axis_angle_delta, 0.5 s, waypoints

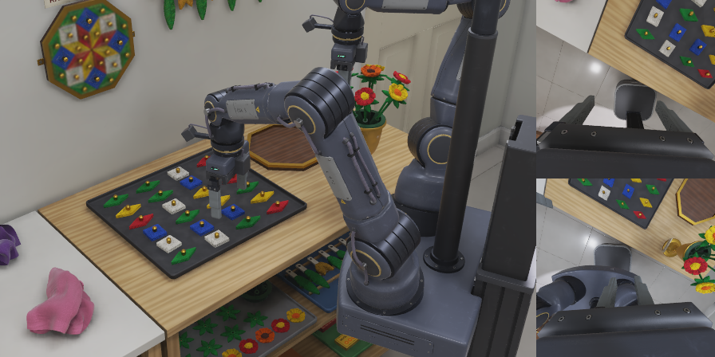R 273 -144 442, 0 0 -100, 15 -99 0, 31. L 423 142 280, 0 0 -100, 0 -100 0, 110. Base. Camera -197 1290 1189, 35 -76 -55, -91 -42 0

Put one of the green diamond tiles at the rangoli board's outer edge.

right position: 0.0 0.0 0.0; rotation: 0.16 -0.79 -0.59 0.5
left position: 0.0 -0.1 0.0
base: -0.5 -2.8 16.1
